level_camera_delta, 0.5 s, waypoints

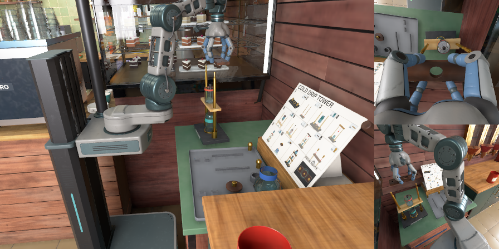R 133 214 1233, 0 100 0, 58 0 81, 78, tips 0 -48 156, 48 0 157, 0 49 157, -49 0 157. Camera 625, -2 41 91, 100 4 0

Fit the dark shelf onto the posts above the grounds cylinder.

R468528527500498500486t500519495i470500490m500469490r532500490
